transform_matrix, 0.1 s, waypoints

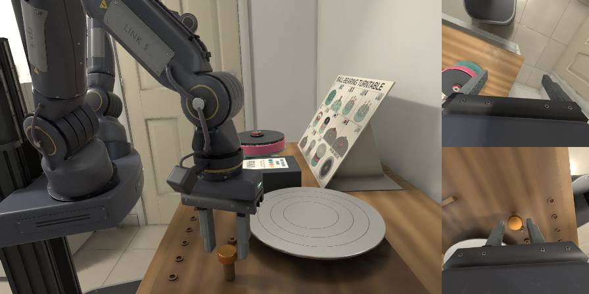R 343 -482 67, 0 0 -100, -82 57 0, 44. L 402 262 267, 0 0 -100, 0 100 0, 110. Base. Camera 282 -843 329, 17 95 -28, 98 -20 -8
right matrix: -0.572 -0.820 -0.004 0.343 -0.820 0.572 -0.001 -0.482 0.003 0.002 -1.000 0.067; gripper: 0.044
left matrix: -1.000 0.000 -0.002 0.402 0.000 1.000 0.001 0.262 0.002 0.001 -1.000 0.267; gripper: 0.110
base: 0.000 0.000 0.000

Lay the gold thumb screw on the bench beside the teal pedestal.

right matrix: -0.572 -0.820 -0.003 0.343 -0.820 0.572 -0.003 -0.482 0.004 0.001 -1.000 0.062
left matrix: -1.000 0.000 -0.001 0.402 0.000 1.000 0.000 0.263 0.001 0.000 -1.000 0.267
